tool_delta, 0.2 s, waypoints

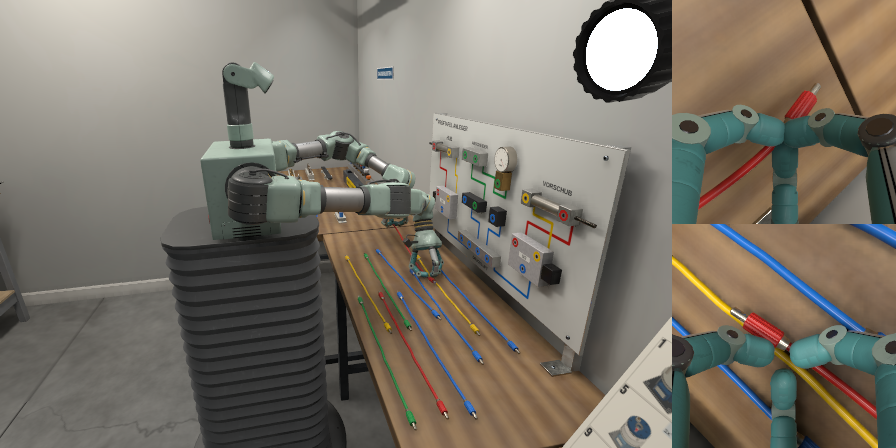R 280 604 1087, 8 88 -46, -16 47 87, 15, tips 0 -16 132, 13 6 131, -14 8 132. L 204 557 1449, -7 88 47, -13 -47 87, 1, tips 0 7 133, 8 -3 133, -8 -4 133. Base. Camera 610, -1 35 93, 100 4 0

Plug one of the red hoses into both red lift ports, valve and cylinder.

R500500504500500500485t500500500i490497502m509495502 L500500500500500500520t500480481i474514470m527515470 B500500500
